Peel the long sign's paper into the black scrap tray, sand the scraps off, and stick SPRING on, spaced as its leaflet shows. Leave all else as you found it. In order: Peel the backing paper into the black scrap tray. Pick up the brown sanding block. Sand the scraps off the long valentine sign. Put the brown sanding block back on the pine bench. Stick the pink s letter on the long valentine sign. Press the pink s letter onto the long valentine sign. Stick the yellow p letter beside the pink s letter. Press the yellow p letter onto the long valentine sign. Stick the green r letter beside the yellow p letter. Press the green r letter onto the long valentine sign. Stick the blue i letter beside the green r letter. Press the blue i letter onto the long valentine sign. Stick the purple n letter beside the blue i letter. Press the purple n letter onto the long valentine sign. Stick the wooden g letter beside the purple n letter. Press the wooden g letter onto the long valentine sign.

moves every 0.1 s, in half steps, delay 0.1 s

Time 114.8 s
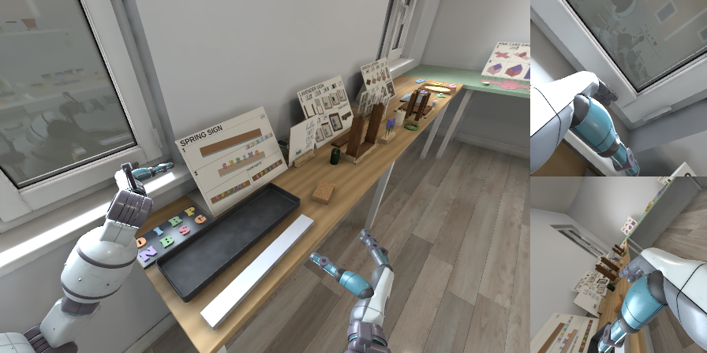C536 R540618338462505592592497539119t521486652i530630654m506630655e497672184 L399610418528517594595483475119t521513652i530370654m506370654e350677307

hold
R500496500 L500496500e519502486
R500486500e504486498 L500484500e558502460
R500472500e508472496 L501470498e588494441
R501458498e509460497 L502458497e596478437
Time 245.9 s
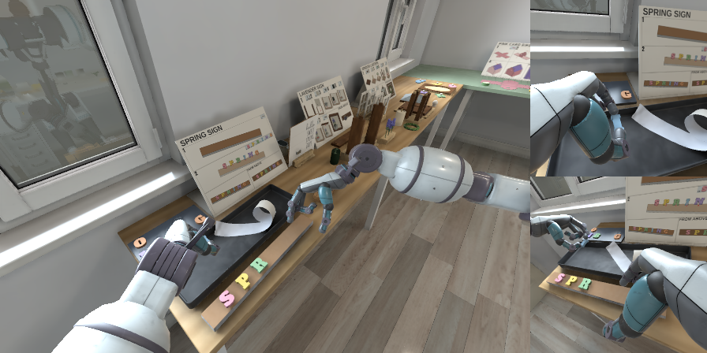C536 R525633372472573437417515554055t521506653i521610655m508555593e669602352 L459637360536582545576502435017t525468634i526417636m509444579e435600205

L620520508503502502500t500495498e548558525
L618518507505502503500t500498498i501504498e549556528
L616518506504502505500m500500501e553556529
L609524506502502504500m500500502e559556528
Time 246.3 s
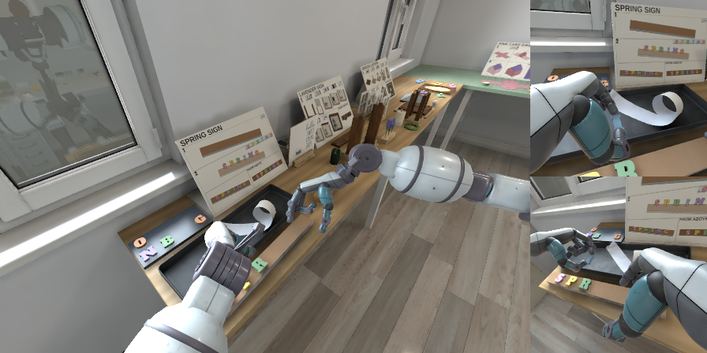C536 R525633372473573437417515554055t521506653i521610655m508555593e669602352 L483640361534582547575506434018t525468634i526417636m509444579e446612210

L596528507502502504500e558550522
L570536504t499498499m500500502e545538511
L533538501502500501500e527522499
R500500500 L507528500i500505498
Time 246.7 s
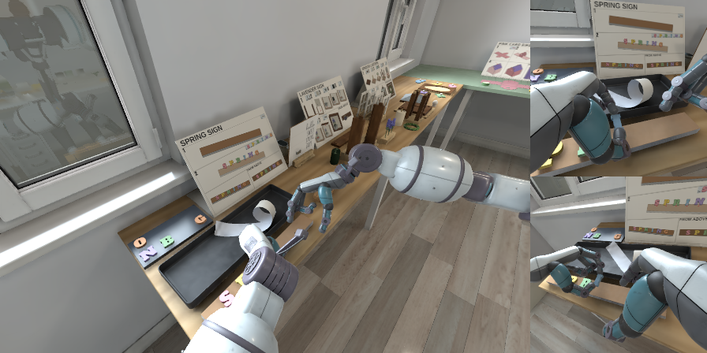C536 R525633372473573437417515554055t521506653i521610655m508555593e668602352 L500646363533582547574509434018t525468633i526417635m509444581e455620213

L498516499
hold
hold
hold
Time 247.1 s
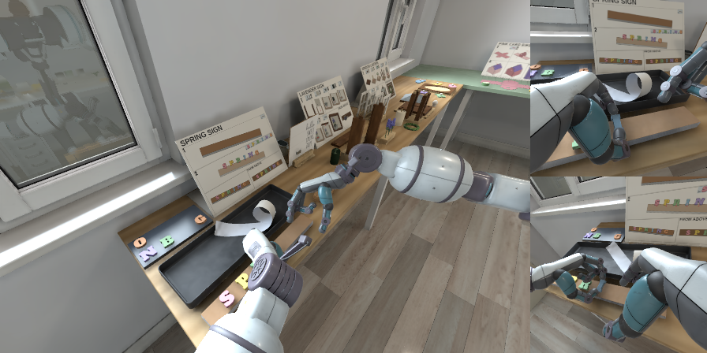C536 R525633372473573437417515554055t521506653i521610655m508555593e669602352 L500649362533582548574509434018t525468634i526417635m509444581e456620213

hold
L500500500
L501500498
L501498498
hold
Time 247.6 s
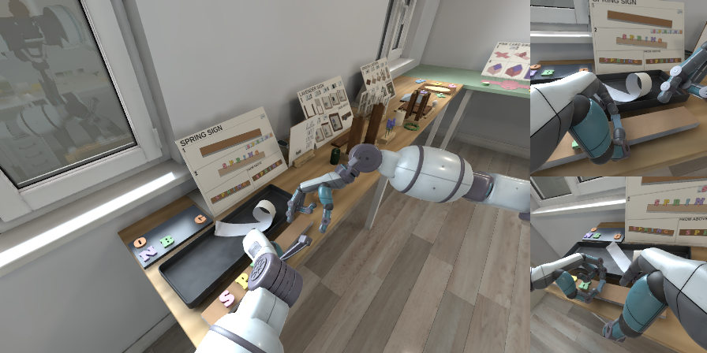C536 R525633372473573437417515554055t521506653i521610655m508555593e669602352 L500649362533582548574509434018t525468634i526417635m509444581e456620212

hold
hold
L505506496500494500500
L507512493500490500500
L507514493500492500500t500497499
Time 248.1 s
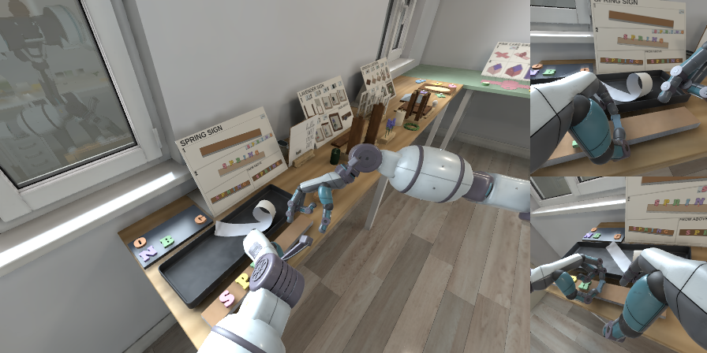C536 R525633372473573437417515554055t521506653i521610655m508555593e669602352 L501650362531581549577509436018t525468634i526417635m509444581e458622212

L502512497t500498499i500503499
L500508500t500499500i500501500
L500506500t500501500i500499500
hold
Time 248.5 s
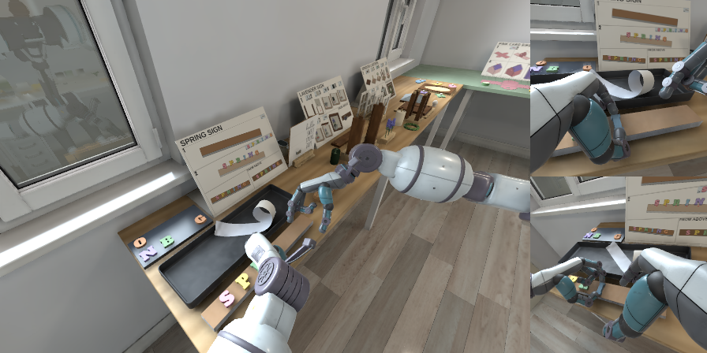C536 R525633372473573437417515554055t521506653i521610655m508555593e669602352 L501651361530581549577509437018t525469634i526417636m509444581e459623211

Lt500502500i500499500
Li500499500
L500498500t500503500i500497500
L500486500t500504500i500495500
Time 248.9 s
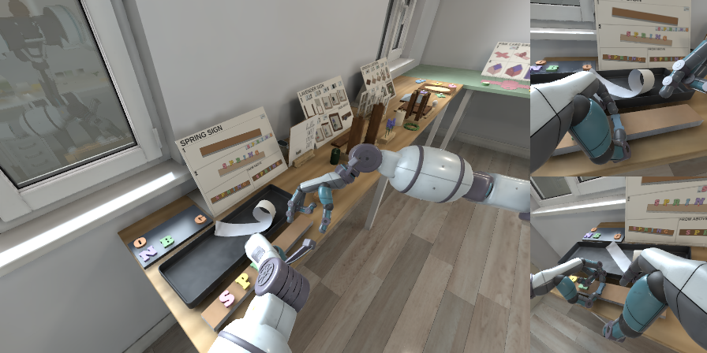C536 R525633372473573437417515554055t521506653i521610655m508555593e669602352 L501651361530582549577509437021t525471634i525415636m509444581e459623211

R497502498 L496470499t499502500i499496500m500501505
R487506484 L476460496m500501508
R472512467 L449458490498500499500m500501509e455466491
R454516450 L417466483497500498500m500500506e437448475
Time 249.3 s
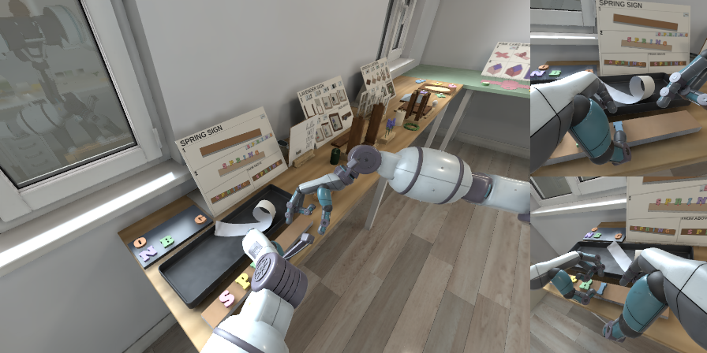C536 R523634369472573437417515554055t521506653i521610655m508555593e667604351 L497644360530582549577509437024t524473634i525411636m509446589e455620211

R445520439 L396478478498502496500m500500504e432438461
R445524441 L388484477496502495500e434434455
R457532449 L387484474496502495500e438434456
R471532468 L388480477498502496500e443432456
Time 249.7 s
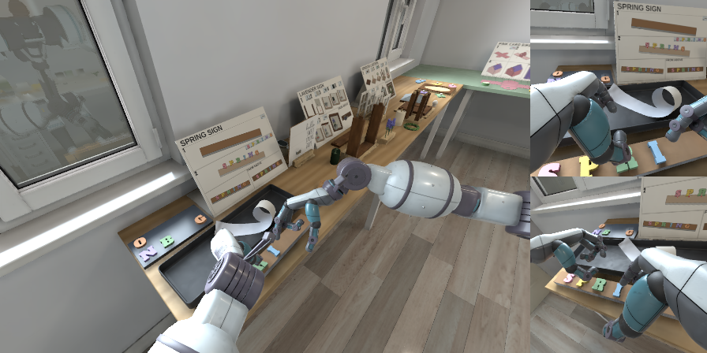C536 R512639358473573437417516554055t521506653i521610655m508555593e659611348 L475640356533582547577505436024t524473634i525411636m509446592e442607203

R486536481 L389484475498502496500e447430457
R494526494 L389484475498502496500e451430462
R499518497 L388484477498502496500e456432465
R500512500 L386486479498502496500e461434471
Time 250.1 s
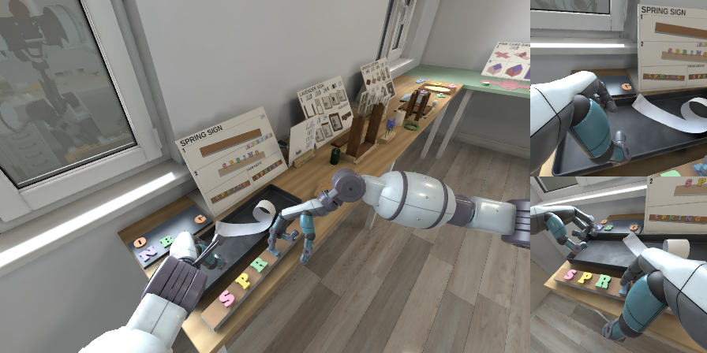C536 R510644356472573437417515554055t521506653i522609655m508555593e658613346 L453637351536582545576502435024t524473634i525411636m509446593e432593195

R501512498 L387488482497500498500e465438476
L389496490497500498500
L390504503
Ri498501500 L396514519499500497500
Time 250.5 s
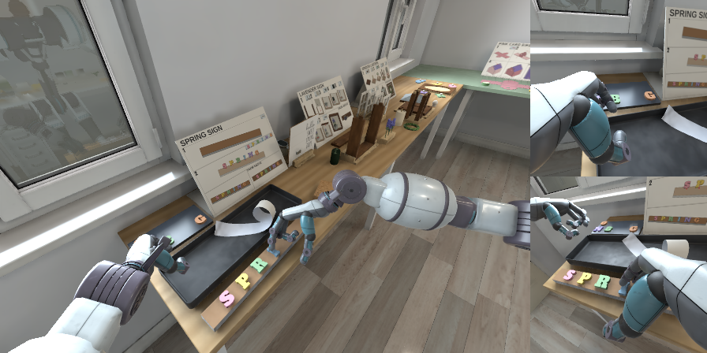C536 R510644356471573438417513554055t521506653i523609655m508555593e658613346 L430636349538582543576500434024t524473634i525411636m509446593e426583192

L406524528498500499500
L414532538
L419534544
Ri497502499 L429540544e498508557
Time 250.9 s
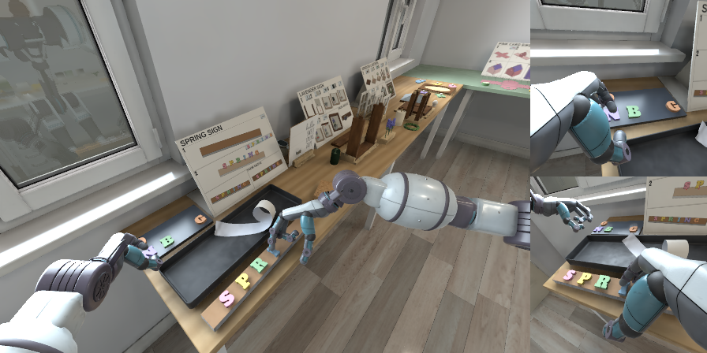C536 R510644356471573438417513554055t521506653i522608655m508555593e658613346 L412642356539582542575498434024t524473634i525411636m509446593e424582201

L440540539
L459536528
L480530515
R501510498 L494518506
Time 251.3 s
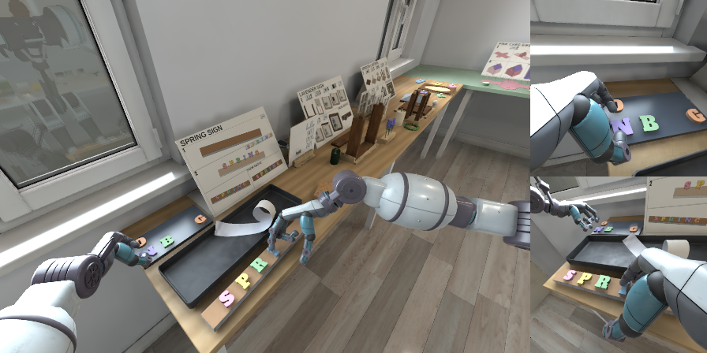C536 R510644356471573438417513554055t521506653i522608654m508555593e658613345 L403649362539582542575498434024t524473634i525411636m509446593e424584210

Ri497503500 L499508502
hold
hold
hold
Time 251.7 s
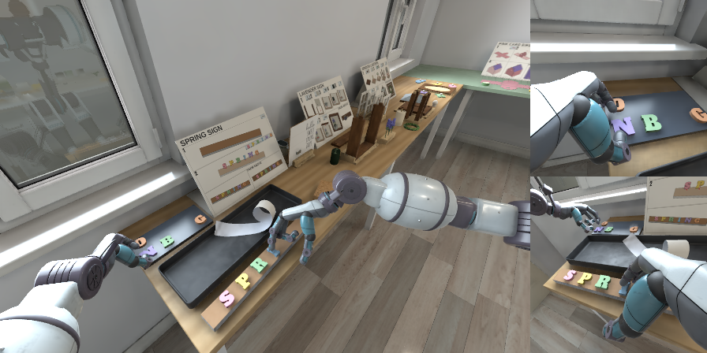C536 R510644356471573438417513554055t521506653i521609655m508555593e658613345 L403650362538582542575499434024t524473634i525411636m509446593e425585210

hold
L501502503
hold
Ri497503500
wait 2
Ri497504499
L499506502
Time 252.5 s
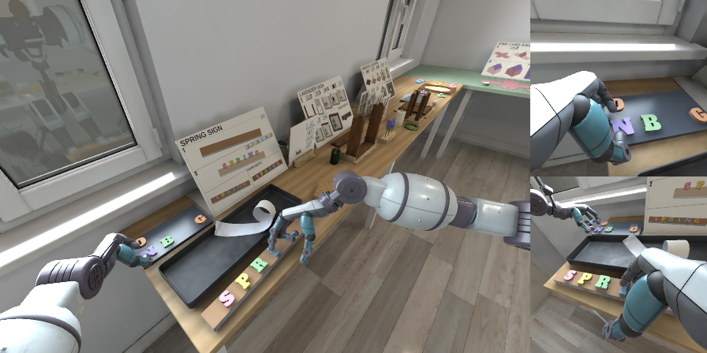C536 R510644356471573438417513554055t521506653i521608655m508555593e658613345 L403650362538582542575499434024t524473634i525411636m509446593e425585210

L496514502500502500500
L498520503500504500500
L497520501
L497516501
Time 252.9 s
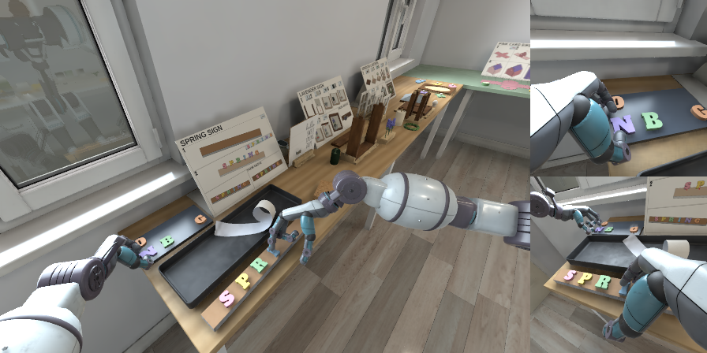C536 R510644356471573438417513554055t521506653i521609655m508555593e658613345 L403653362539582542574499433024t524473634i525411636m509446593e425586211

hold
L499500502
Ri498504500 Lt500500499
L499502502t500496500i500504500
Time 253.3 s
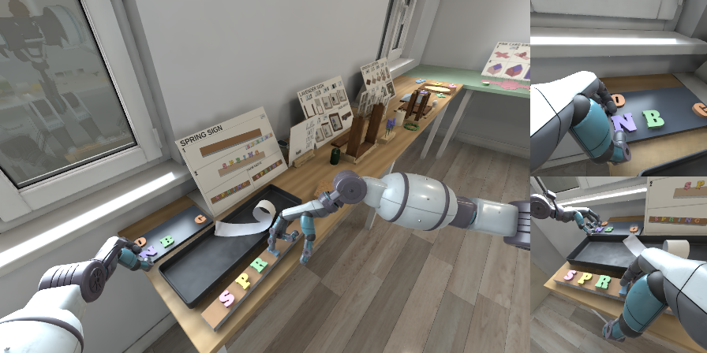C536 R510644356471573438417513554055t521506653i521609655m508555593e658613345 L403654362539582542574499433024t524473634i525411636m509446593e425586211

Lt500495500i501505500
Lt500497500i501505500
Lt500501500i501505500
Li500505500
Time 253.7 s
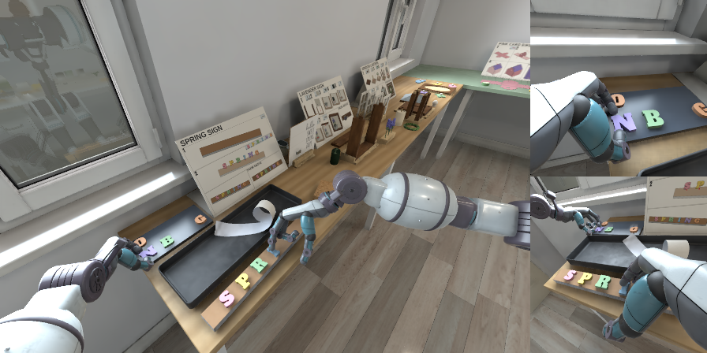C536 R510644356471573438417513554055t521506653i521609655m508555593e658613345 L403654362539582542574499433020t524471634i526417636m509446593e425586211

Ri497504499 Li500505500
Li500505500
Lt500499499i500501499
Ri497505499 L502504501t500496499i500502498m500500499
Ri498505499 L502506501t500495499i500503498m500500497
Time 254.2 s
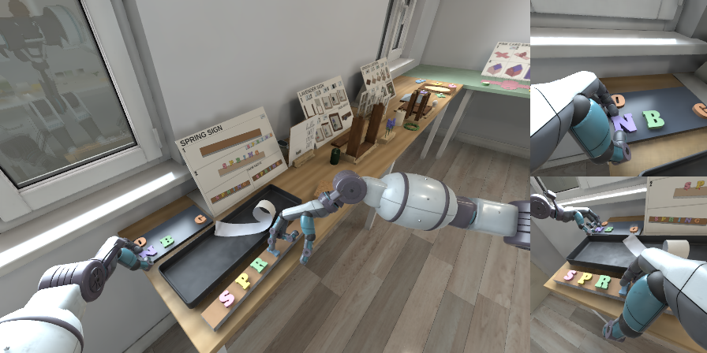C536 R510644356471573438417513554055t521506653i521609655m508555593e658613345 L403654362539582542574499433019t524472633i526420635m509446592e425586211

Li501504498m500501496
Ri498505499 Li501506498m500500496
Lt500496498i501507497m500500496
Li501508497m500500496
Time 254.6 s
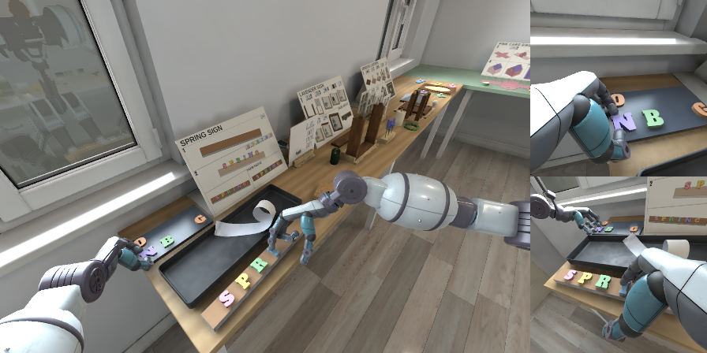C536 R510644355471573438417513554055t521506653i521610654m508555593e658613345 L403654362539582542574499433018t524470634i526419636m509446588e425586211

Lt500495498m500500496
Lm500500496
hold
R501502503 L498502503t500495497m500500496
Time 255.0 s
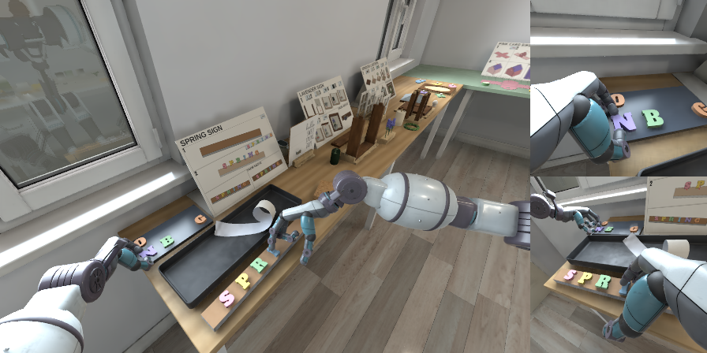C536 R510644355471573438417513554055t521506653i521610654m508555593e658613345 L403654362539582542574499433017t524470634i526419636m509446583e425586211

R502486504i497504499 L498494503
R510466517i498503500 L501478503
R525450534i500499500 L504458498i502509496m500498498
R546456553i502496501 L525448481t499498498i501507497
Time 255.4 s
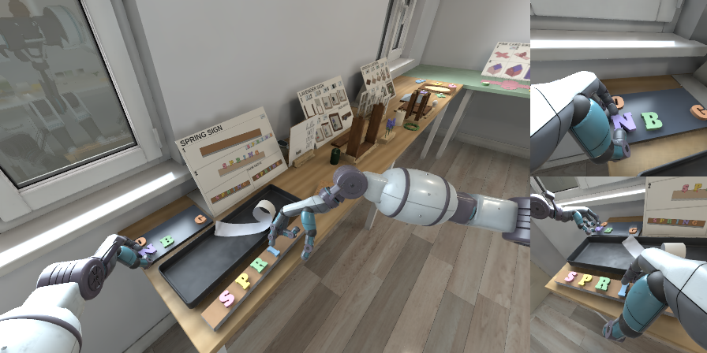C536 R513638359472573437417515554057t521506653i519613654m508555593e660610348 L403650362539582542574499433017t525469634i526418636m509445580e424585210

R565472568 L556448463t499500498i501505498
R575486582 L581454451t500499498i501506498m500500501
R577490586 L592458449t500498498i501507497e502484433
R571492581 L600466456t500497498e504490445
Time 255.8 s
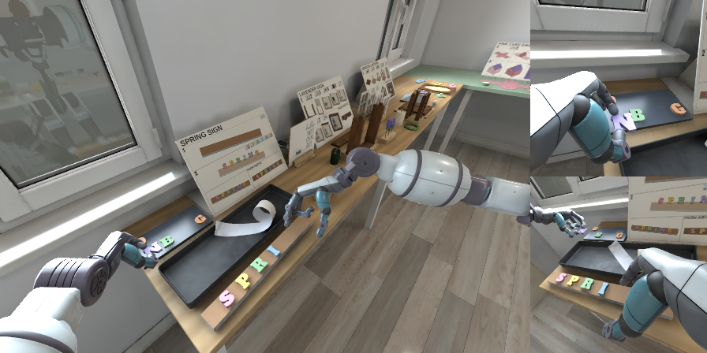C536 R527634374472573437417515554055t521506653i521610655m508555593e670601351 L417640353538582542575499434019t524470634i526419636m509444579e424582198

R558492568 L607474471t500496498i501508497e509502462
R539498543 L613490490501502498500t500495498m500500499e516524484
R517498521 L614496507502502501500i502509496e521538505
L615508520502502501500t499495497e526552522
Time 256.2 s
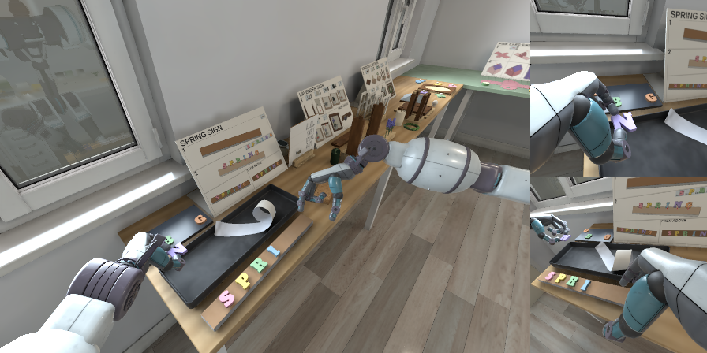C536 R535633384472573437417515554055t521506653i521610655m508555593e674597353 L439636350538582543575500433018t525470634i526419636m509444579e427585193

L612510530503502502500t499496498i501508497e531560536
R500502500 L611514536502500504500t499497498i501507497e537566542
L611514536502500504500t499499498i500505498e542566548
L611514536502500504500i501506498m500500501e546566550
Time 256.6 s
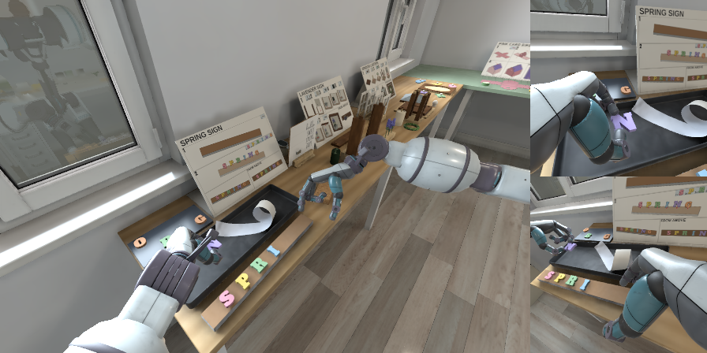C536 R535633384473573437417515554055t521506653i521610655m508555593e674597353 L461638357536582544574504433018t524470634i526419636m509444579e435598201

L611514536m500500502e550566551
L611514536503500502500i501505498e553564553
L609514535505500503500m500501502e556562552
L610514533504500505500e560560555
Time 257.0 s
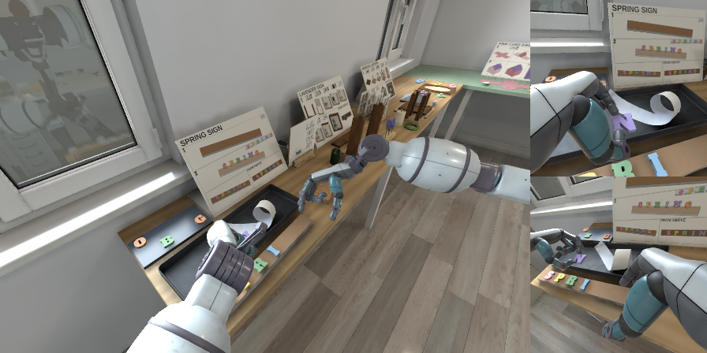C536 R535633384473573437417515554055t521506653i521610655m508555593e674597353 L484640364534582546574507433018t524470634i526419636m509444581e445611212

L612512535502500504500e566558556
L603516533502500504500e566552552
L589528529e561544541
L564534519501500503500
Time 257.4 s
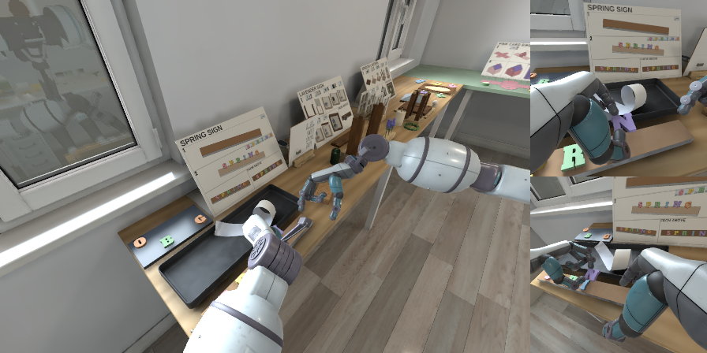C536 R535633384473573437417515554055t521506653i521610655m508555593e674597353 L504644371532582547574509434018t524470634i526419636m509445581e458622222

L532534510
L509528501
hold
L498502499
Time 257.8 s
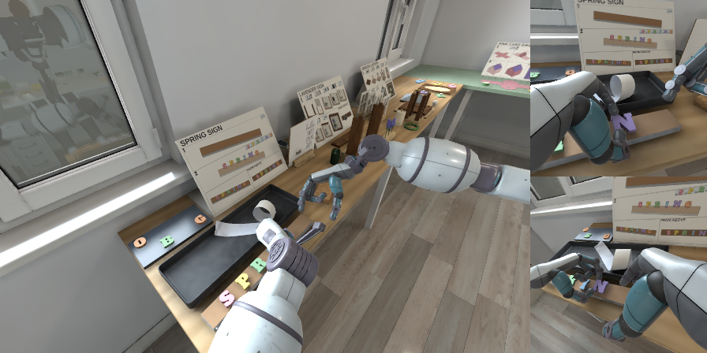C536 R535633384473573437417515554055t521506653i521610655m508555593e674597353 L509649372531582548574510434018t524470634i526419636m509445581e462625223

hold
hold
L501506498
L502510497502496501500
L502512497
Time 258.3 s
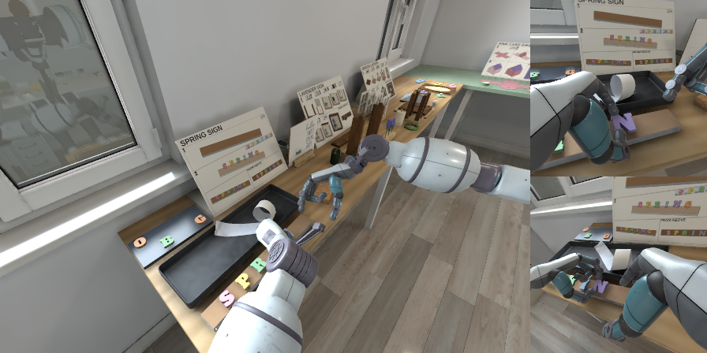C536 R535633384473573437417515554055t521506653i521610655m508555593e674597353 L509650372531582548574510434018t524470634i526419636m509445581e463625223

L501510498t500499499i501504498
L500508500i500501500
R500500500 Lt500501500i500499500
L500506500
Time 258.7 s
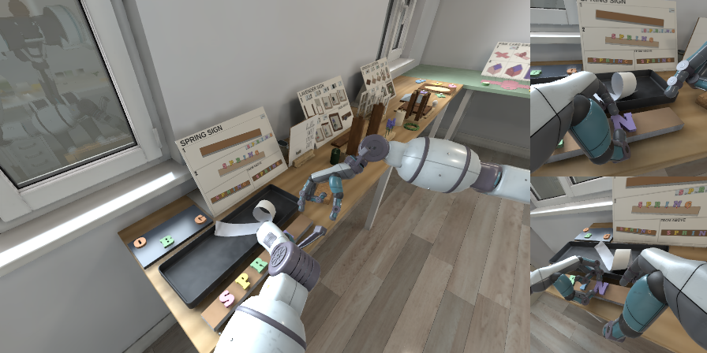C536 R535633384472573437417515554055t521506653i521610655m508555593e674597353 L509651371530582549575511435018t525470633i526419636m509445581e464626222

Lt500502501i500499500
Li500499500
L500500500t499504501i499497500
L502488501t499507500i499493499m500500503
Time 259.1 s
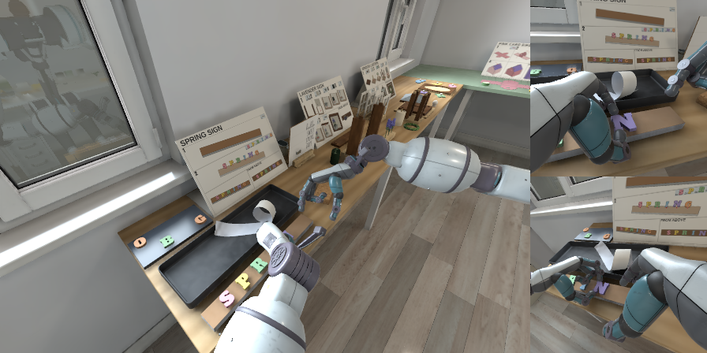C536 R535633384473573437417515554055t521506653i521610655m508555593e674597353 L509651371530582549575511435020t525471634i526417636m509445581e464626222

R497500498 L497472501m500500507e487492508
R486504485 L482456502499500497500t500503499m500500508e473482511
R472510467 L461448505t500498500m500500507e462472510
R455518448 L431448509498500496500t500496500m500500505
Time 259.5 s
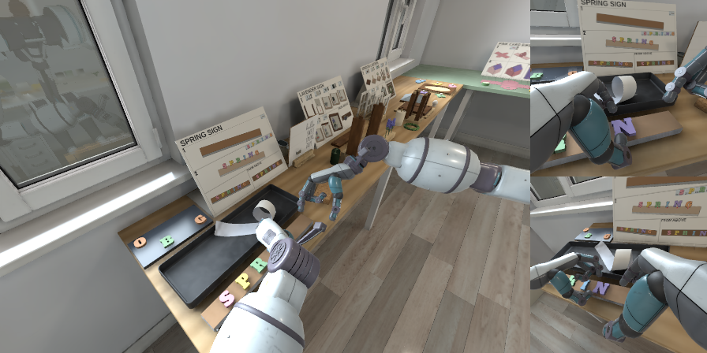C536 R534633382472573437417515554055t521506653i521610655m508555593e673598352 L507645372531582549575510435029t524478633i525411635m509445589e460623224

R445522439 L408454511496500495500t500496500
R445526441 L397456513494500494500
R454530450 L396456514494498494500e438448502
R472534467 L397456513494498494500e441446501
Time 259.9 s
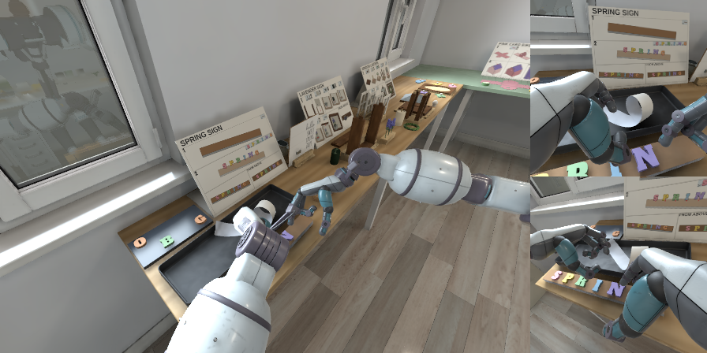C536 R523638371473573437417516554055t521506653i521610655m508555593e666605350 L489636374534582546576506435025t524474633i525411635m509446592e448614224

R486536481 L397458513496500495500e447446500
R494526494 L396466519496500495500e454450503
R499516497 L396480526496498495500e463458509
R500510500 L404502534e474470516
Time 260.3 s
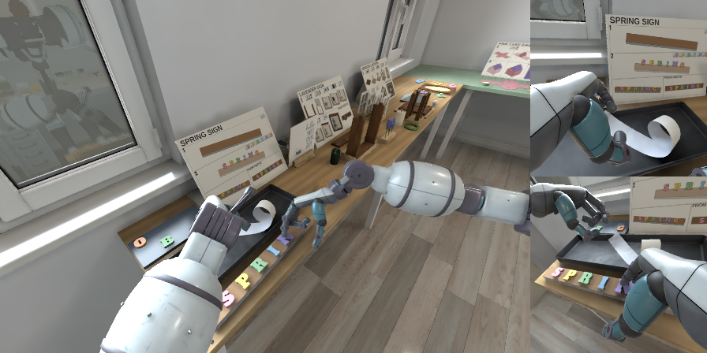C536 R520644367472573437417515554055t521506653i521609655m508555593e665608348 L468628377536582544576501435025t524473633i525411635m509446592e439604225

R500512500 L414520541499500497500
R501512498 L427538547499500497500
L435548550
L444558551
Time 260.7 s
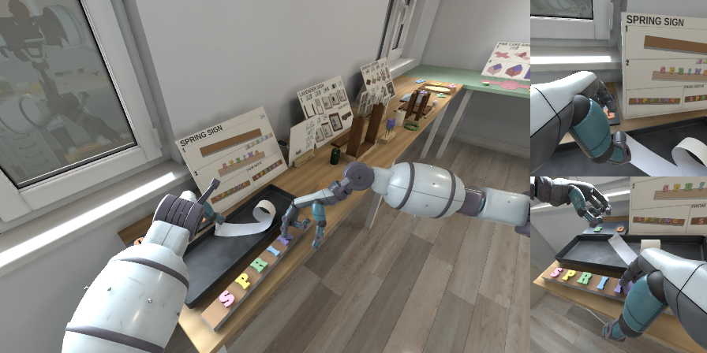C536 R520644367471573438417514554055t521506653i523608655m508555593e665608348 L451633386539582543576498435025t524473633i525411635m509446592e437601231

L446560551e511502544
Ri498502500 L453558548e513502542
L460554541e513504538
Ri497503499 L475546526e514508526
